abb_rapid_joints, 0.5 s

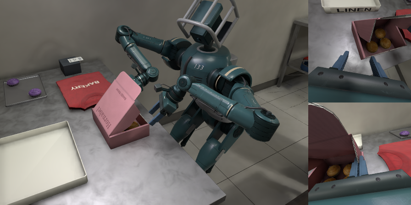R joints 113 33 -121 139 -163 93 116, 472 -111 973, 97 1 -23, 1 -100 2, 2. L joints 104 62 -85 136 -101 70 50, 417 147 979, 55 -32 -78, -47 -88 3, 64. Torso joints 280. Base. Camera 818 864 1596, -41 -72 -55, -87 49 1
T_ROB_R: MoveAbsJ [113.3,32.8,-120.5,139.1,-163.0,93.3,116.4], vmax, fine, tool0;
T_ROB_R: g_MoveTo 2.2;
T_ROB_L: MoveAbsJ [103.7,62.4,-84.7,135.6,-101.2,69.8,50.3], vmax, fine, tool0;
T_ROB_L: g_MoveTo 63.7;
Set_torso [280.4];
Set_base [0.0,0.0,0.0];

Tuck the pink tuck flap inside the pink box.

T_ROB_R: MoveAbsJ [113.2,32.6,-120.6,139.1,-163.2,93.5,116.6], vmax, fine, tool0;
T_ROB_R: g_MoveTo 0.0;
T_ROB_L: MoveAbsJ [105.0,58.4,-79.2,120.6,-76.1,64.7,22.0], vmax, fine, tool0;
T_ROB_L: g_MoveTo 97.6;
Set_base [-0.1,0.1,0.0];
